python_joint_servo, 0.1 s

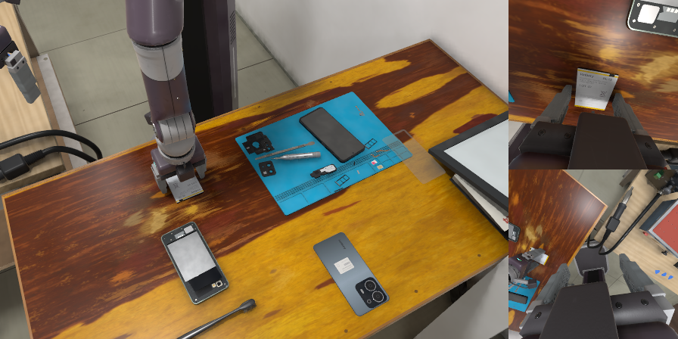R joints -15 21 35 92 0 32 15, 429 -92 974, 0 0 -100, 0 -100 0, 94. L joints 4 63 32 83 36 11 5, 371 187 734, -13 -13 -98, 71 -71 0, 78. Torso joints 779. Camera 837 499 1511, -56 -17 -81, -30 95 1
right.servo_j([-0.258, 0.369, 0.606, 1.613, -0.002, 0.553, 0.259])
right.gripper.move(0.094)
left.servo_j([0.077, 1.103, 0.562, 1.450, 0.631, 0.199, 0.079])
left.gripper.move(0.078)
torso.move(0.779)

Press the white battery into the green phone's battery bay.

right.servo_j([-0.258, 0.368, 0.607, 1.614, -0.002, 0.553, 0.259])
left.servo_j([0.079, 1.099, 0.568, 1.446, 0.638, 0.200, 0.070])
